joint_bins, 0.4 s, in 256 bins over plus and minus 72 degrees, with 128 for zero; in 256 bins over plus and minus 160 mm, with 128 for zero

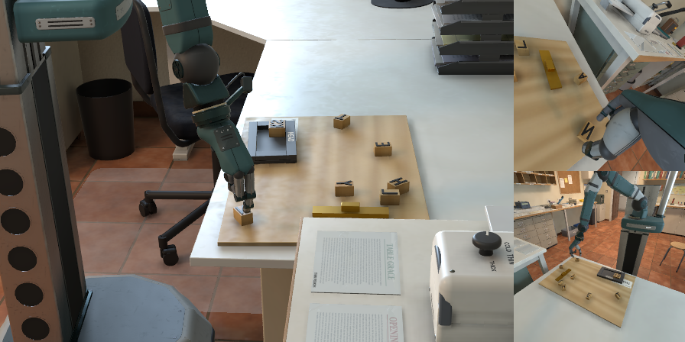R joints 53 54 109 -7 15, 385 -390 61, 0 26 -97, 40 -88 -23, 29, tips 15 16 124, 15 77 125, 6 43 74. Torso joints 692. Base. Camera 452 -1701 732, -2 90 -43, 100 1 -4

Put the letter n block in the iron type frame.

128 132 125 126 128 77 128 128 128 128 128 128 128 128 128 128 128 128 128
